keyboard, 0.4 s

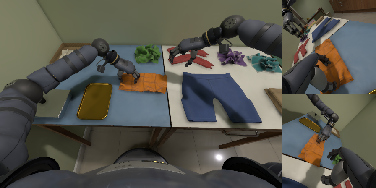R 191 393 439, -13 99 4, -96 -14 26, 60, tips 15 9 124, 24 84 125, 7 84 126, -10 40 66, -21 39 59. L -69 501 413, 0 100 0, -100 0 6, 60, tips 15 -9 124, 24 -84 125, 7 -84 125, -10 -40 66, -21 -39 59. Base. Head 0 57. Camera 515, 0 84 54, 100 0 0

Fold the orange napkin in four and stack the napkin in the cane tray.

L> x12 thumb 0 -5 0 index 0 6 0 middle 0 7 0
